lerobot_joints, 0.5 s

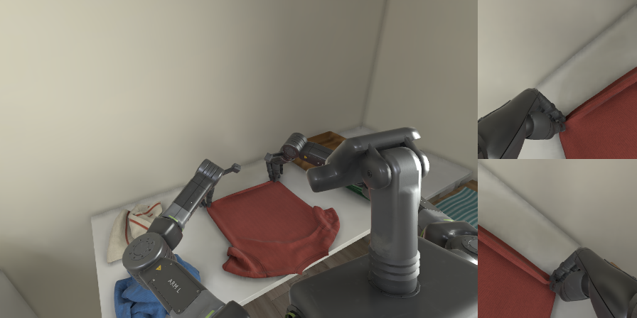R joints 96 21 -68 59 -124 68 -152, 758 -141 20, -1 0 -100, 99 15 -1, 0, tips 15 40 125, 21 52 126, 3 50 125, -13 47 122, -28 49 110. L joints 98 27 -75 75 50 -77 55, 716 154 23, 0 0 -100, -99 -14 0, 0, tips 15 -40 126, 22 -53 126, 2 -48 124, -13 -47 122, -27 -49 109. Torso joints 114. Base. Camera -69 292 675, 81 -28 -51, -35 -93 -5
{"right_j1.pos": 96.4, "right_j2.pos": 21.1, "right_j3.pos": -67.9, "right_j4.pos": 59.1, "right_j5.pos": -124.1, "right_j6.pos": 68.0, "right_j7.pos": -152.2, "right_grip.pos": 0, "right_thumb_x.pos": 15.1, "right_thumb_y.pos": 40.0, "right_thumb_z.pos": 124.6, "right_index_x.pos": 21.3, "right_index_y.pos": 52.0, "right_index_z.pos": 126.2, "right_middle_x.pos": 3.2, "right_middle_y.pos": 49.7, "right_middle_z.pos": 124.7, "right_ring_x.pos": -12.9, "right_ring_y.pos": 46.9, "right_ring_z.pos": 121.9, "right_little_x.pos": -27.9, "right_little_y.pos": 49.3, "right_little_z.pos": 109.6, "left_j1.pos": 98.0, "left_j2.pos": 27.4, "left_j3.pos": -74.7, "left_j4.pos": 75.4, "left_j5.pos": 50.1, "left_j6.pos": -77.2, "left_j7.pos": 55.1, "left_grip.pos": 0, "left_thumb_x.pos": 15.1, "left_thumb_y.pos": -39.7, "left_thumb_z.pos": 125.7, "left_index_x.pos": 22.4, "left_index_y.pos": -52.5, "left_index_z.pos": 126.3, "left_middle_x.pos": 2.3, "left_middle_y.pos": -47.9, "left_middle_z.pos": 124.4, "left_ring_x.pos": -12.8, "left_ring_y.pos": -47.5, "left_ring_z.pos": 121.9, "left_little_x.pos": -27.4, "left_little_y.pos": -49.0, "left_little_z.pos": 109.4, "t1.pos": 114.2, "forward.pos": 0.0, "left.pos": 0.0, "turn_left.pos": 0.0}

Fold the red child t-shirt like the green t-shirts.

{"right_j1.pos": 98.2, "right_j2.pos": 15.5, "right_j3.pos": -67.8, "right_j4.pos": 47.0, "right_j5.pos": -122.7, "right_j6.pos": 64.7, "right_j7.pos": -158.0, "right_grip.pos": 0, "right_thumb_x.pos": 20.3, "right_thumb_y.pos": 77.2, "right_thumb_z.pos": 104.0, "right_index_x.pos": 18.6, "right_index_y.pos": 28.0, "right_index_z.pos": 114.6, "right_middle_x.pos": 4.7, "right_middle_y.pos": 40.5, "right_middle_z.pos": 119.4, "right_ring_x.pos": -12.9, "right_ring_y.pos": 47.3, "right_ring_z.pos": 121.9, "right_little_x.pos": -27.8, "right_little_y.pos": 49.6, "right_little_z.pos": 109.6, "left_j1.pos": 98.4, "left_j2.pos": 24.0, "left_j3.pos": -74.2, "left_j4.pos": 66.9, "left_j5.pos": 50.4, "left_j6.pos": -74.2, "left_j7.pos": 50.7, "left_grip.pos": 0, "left_thumb_x.pos": 19.8, "left_thumb_y.pos": -81.2, "left_thumb_z.pos": 104.0, "left_index_x.pos": 18.2, "left_index_y.pos": -28.4, "left_index_z.pos": 115.6, "left_middle_x.pos": 4.7, "left_middle_y.pos": -40.0, "left_middle_z.pos": 119.8, "left_ring_x.pos": -12.8, "left_ring_y.pos": -47.4, "left_ring_z.pos": 121.9, "left_little_x.pos": -27.6, "left_little_y.pos": -49.2, "left_little_z.pos": 109.4, "t1.pos": 114.2, "forward.pos": -0.1, "left.pos": 0.0, "turn_left.pos": 0.0}
